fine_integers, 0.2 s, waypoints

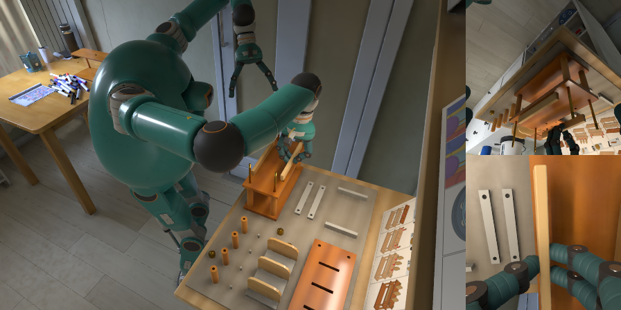R 441 -209 160, -5 4 -100, -90 43 6, 3, tips 0 -9 145, 12 10 146, -12 10 146. L 328 34 249, 12 -48 -87, 98 20 3, 126, tips 0 75 145, 12 -74 147, -12 -74 147. Base. Camera 323 -867 753, -6 75 -66, 100 4 -5
44058,-20913,15961,16617,-26418,-842,252,0,-943,14458,1151,1029,14603,-1152,1010,14595,32795,3352,24941,17109,20752,-4285,12610,0,7514,14544,1152,-7403,14656,-1152,-7404,14655,0,0,0

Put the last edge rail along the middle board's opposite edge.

43863,-20849,15662,16595,-26398,-900,0,0,1825,12756,1152,-1192,13447,-1151,-1109,13476,32798,3378,24982,17131,20743,-4271,12610,0,7514,14544,1152,-7403,14656,-1151,-7404,14655,-12,13,-3
